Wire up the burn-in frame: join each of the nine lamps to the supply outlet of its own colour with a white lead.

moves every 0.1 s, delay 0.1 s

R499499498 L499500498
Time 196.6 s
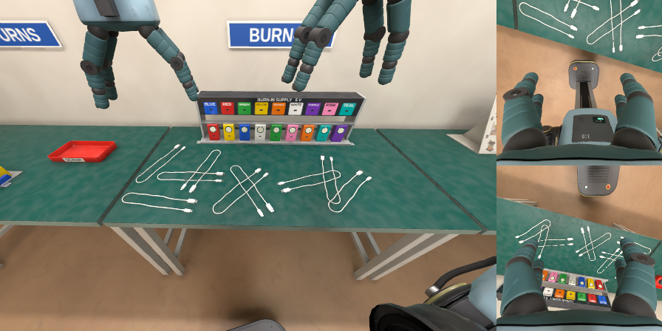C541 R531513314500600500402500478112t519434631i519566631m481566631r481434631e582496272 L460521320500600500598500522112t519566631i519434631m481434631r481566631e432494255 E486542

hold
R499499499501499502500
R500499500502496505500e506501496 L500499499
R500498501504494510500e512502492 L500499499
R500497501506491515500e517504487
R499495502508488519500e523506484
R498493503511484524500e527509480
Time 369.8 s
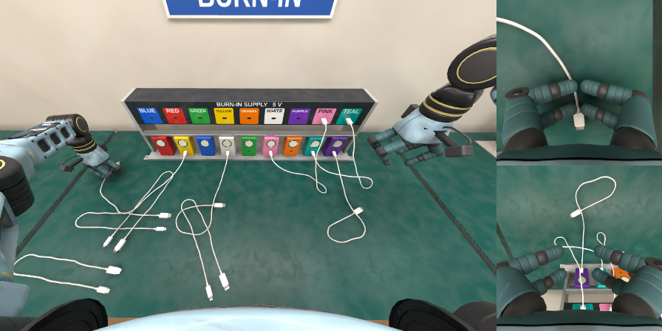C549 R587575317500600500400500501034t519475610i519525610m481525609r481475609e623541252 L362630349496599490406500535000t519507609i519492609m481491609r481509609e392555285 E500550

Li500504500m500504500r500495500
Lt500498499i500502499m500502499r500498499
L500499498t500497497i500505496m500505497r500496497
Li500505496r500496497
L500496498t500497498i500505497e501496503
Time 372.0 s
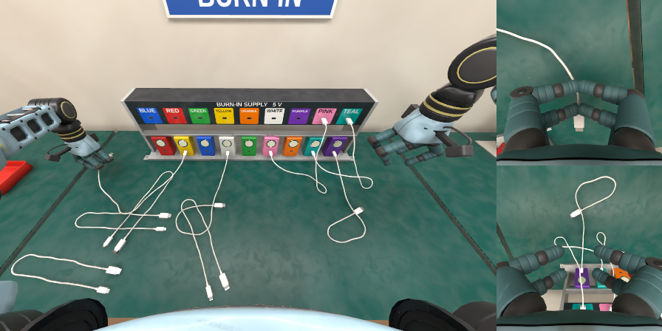C549 R587575317500600500400500501034t519475610i519525610m481525609r481475609e623541252 L364616347496599489406500534000t519504608i519494609m481494608r481505608e388547282 E500550

L555472478499496500500t500492493i500513489r500488489e482481471
L564474482499495500500t500491493m500513489r500487489e490482481
L569475488498495499500i500514488r500487488
L571475493498495499500t500491493m500514488r500486488
L572475496498495499500t500491492i500515487m500514487r500486487
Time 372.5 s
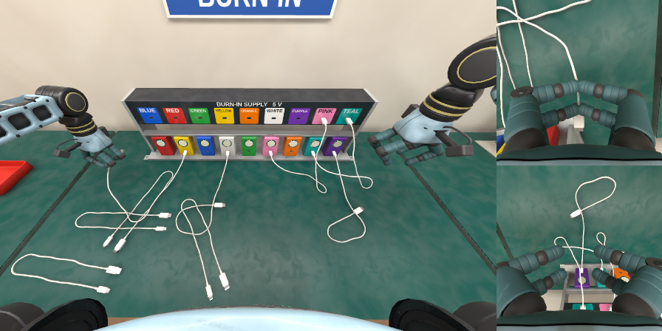C549 R587575317500600500400500501034t519475610i519525610m481525609r481475609e623541252 L388604341496599488404499528000t519504608i519494609m481494608r481505609e382538272 E500550

L572475497498495499500t500490491i500515486r500485486
L572475498498494499500i500516486m500515486e516485518
L572475500499494499500i500516485r500484485e519484520
L572475500499494499500t500489491m500516485e523483523
L571475501499495499500i500517484m500516484r500484484e526483524
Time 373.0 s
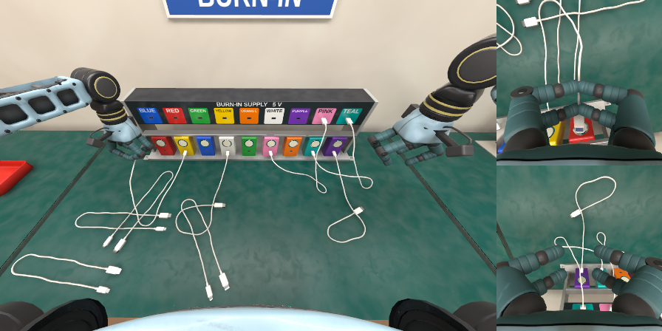C549 R587575317500600500400500501034t519475610i519525610m481525609r481475609e623541252 L413595340497599486402500522000t519504608i519494608m481494608r481505609e386534276 E500550

L571475501499495499500t500489490i500517483m500517483r500483483
L571476501498495499500i500518483
L572476500498495499500t500488489i500518482m500518482r500482482
L572476500498495499500r500482481e540485526
L572476501499495499500i500519481m500518481e543485524
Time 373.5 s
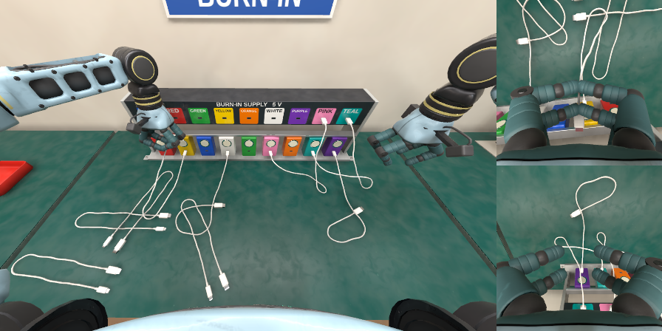C549 R587575317500600500400500501034t519475610i519525610m481525609r481475609e623541252 L443585341498599484401500515000t519504608i519494608m481494608r481505609e400527287 E500550

L572476501499494499500t500487488m500519480r500481480e546486523
L571477503499494499500i500519480e550489522
L570483509499494499500i500520479m500519479r500481479e556494523
L566490516499495499500t500487487m500520478r500480478e560501522
L550502523i500520478
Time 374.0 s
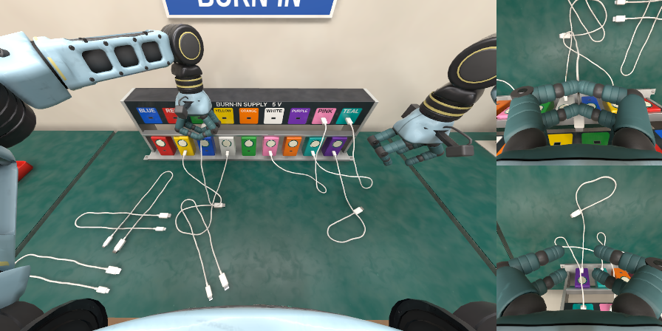C549 R587575317500600500400500501034t519475610i519525610m481525609r481475609e623541252 L470577343499598482400500507000t519504608i519495608m481494608r481505609e420523296 E500550

L533512527t500486486i500521477r500480477
L516517525t500486487
L505516520
L500511513
L498506508
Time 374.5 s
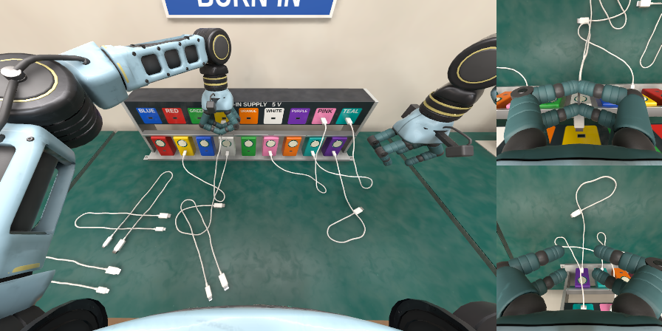C549 R587575316500600500400500501034t519475610i519525610m481525609r481475609e622541252 L479582351500598481400501506000t519504608i519495608m481494608r481505609e432528300 E500550

L499503503
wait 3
L498500499
hold
L497500499
L497500499
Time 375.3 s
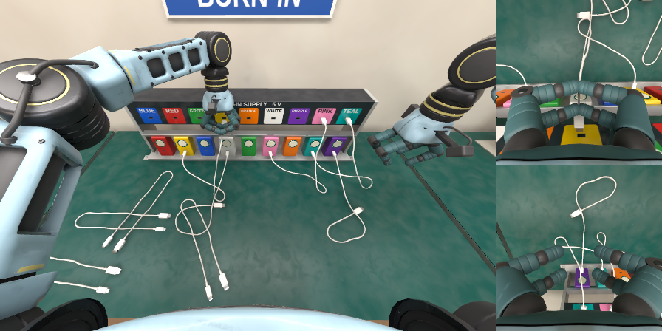C549 R587575317500600500400500501034t519475610i519525610m481525609r481475609e622541252 L479583353500598482400501506000t519504608i519495608m481494608r481505609e433529301 E500550

hold
hold
hold
L498499502
L497499505
L497500507
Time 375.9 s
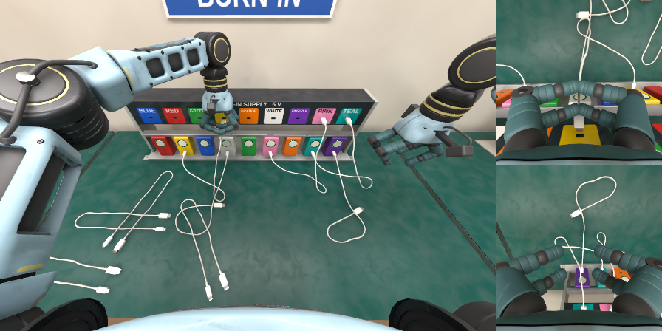C549 R587575317500600500400500501034t519475610i519525610m481525609r481475609e622541252 L479583354500598482400501506000t519504608i519495608m481494608r481505609e434530301 E500550

L498501507
L498502506
L499503504
L499502503
L499501503
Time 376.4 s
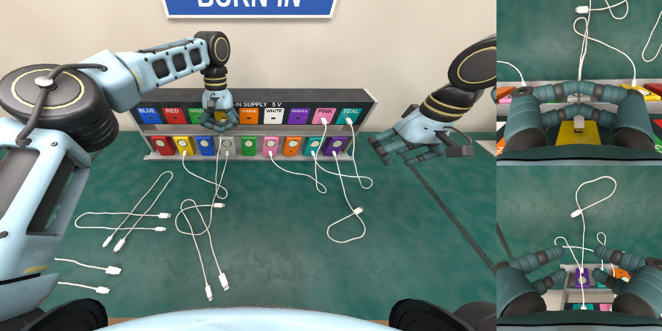C549 R587575317500600500400500501034t519475610i519525610m481525609r481475609e622541252 L478584356500598482400501506000t519504608i519495608m481494608r481505609e436531302 E500550

L499500504
L499500504
L499500506
L499499506
L498499507
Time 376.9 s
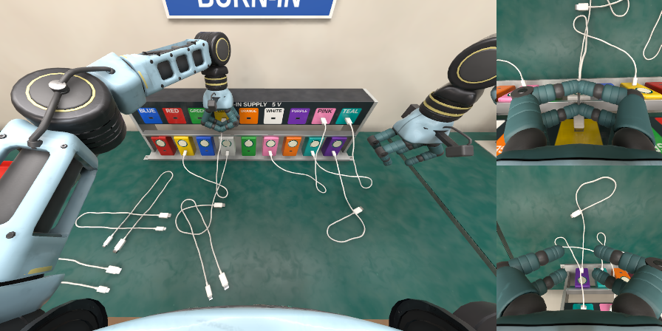C549 R587575317500600500400500501034t519475610i519525610m481525609r481475609e622541252 L478584358500598482400501506000t519504608i519495608m481494608r481505609e439532303 E500550

L498500507
hold
hold
hold
L498500504500499500500
